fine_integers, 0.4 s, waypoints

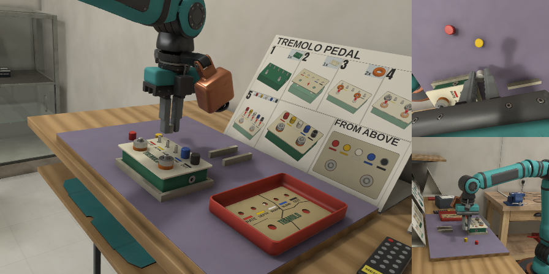R 677 251 73, 0 0 -100, 99 14 0, 15. Camera 354 -377 312, 52 78 -34, 85 -52 11
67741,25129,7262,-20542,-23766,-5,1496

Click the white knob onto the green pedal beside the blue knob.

65049,17279,10539,-20553,-23754,6,0
